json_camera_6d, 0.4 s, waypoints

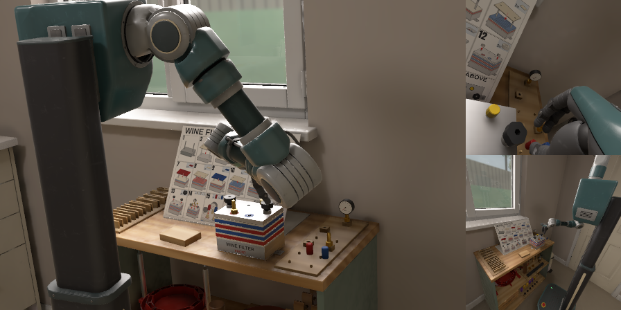R 103 107 1557, 23 92 31, 84 -36 42, 19, tips 15 30 125, 23 64 126, 6 64 126, -10 42 64, -22 40 57. Base. Camera 701, -7 -96 -27
{"arm": {"position": [0.103, 0.107, 1.557], "rotation": [-0.497, -0.165, 0.852, 0.836, -0.355, 0.419], "gripper": 0.019, "thumb": [0.015, 0.030, 0.125], "index": [0.023, 0.064, 0.126], "middle": [0.006, 0.064, 0.126], "ring": [-0.010, 0.042, 0.064], "little": [-0.022, 0.040, 0.057]}, "base": [0.000, 0.000, 0.000]}

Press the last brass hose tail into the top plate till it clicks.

{"arm": {"position": [0.242, 0.183, 1.571], "rotation": [-0.542, -0.193, 0.818, 0.811, -0.372, 0.450], "gripper": 0.019, "thumb": [0.015, 0.029, 0.124], "index": [0.023, 0.064, 0.126], "middle": [0.007, 0.064, 0.126], "ring": [-0.010, 0.040, 0.065], "little": [-0.021, 0.040, 0.059]}, "base": [0.000, 0.000, 0.000]}
